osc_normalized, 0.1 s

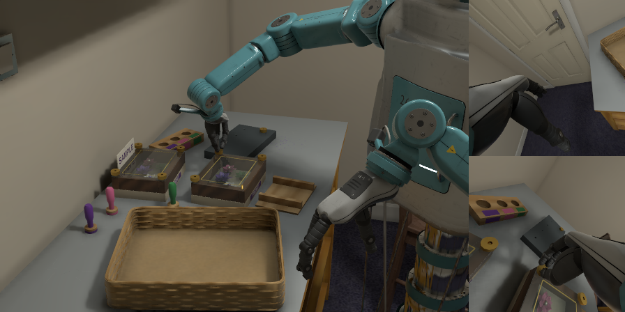R 311 -604 868, 0 -1 -100, -75 -66 1, 5, tips 8 38 122, 23 54 123, 5 62 125. L 478 233 1056, 0 0 -100, -100 0 0, 96, tips 15 12 123, 21 -106 124, 4 -106 125. Base. Camera 917 809 1547, -39 -82 -42, -90 43 -1

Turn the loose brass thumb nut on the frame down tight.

[0.000, 0.000, 0.000, 0.000, 0.000, 0.000, 1.00, -0.006, -0.078, 0.031, 0.007, 0.053, 0.013, 0.004, 0.050, 0.016, 0.000, 0.000, 0.000, 0.000, 0.000, 0.000, -1.00, 0.000, 0.000, 0.000, 0.000, 0.000, 0.000, 0.000, 0.000, 0.000, 0.000, 0.000, 0.000]
